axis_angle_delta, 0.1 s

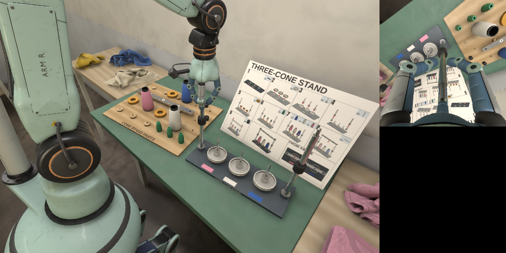R 323 -139 1013, 0 0 -100, 92 39 0, 22, tips 0 -19 146, 17 9 147, -16 10 146. Base. Camera -157 -409 1397, 62 42 -66, 55 -84 -1

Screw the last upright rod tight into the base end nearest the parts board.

position: 0.0 0.0 0.0; rotation: 0.00 0.00 1.00 27.6; thumb: 0.0 -0.1 0.0; index: 0.1 0.0 -0.1; middle: -0.1 0.1 0.0
base: 0.0 0.0 0.0
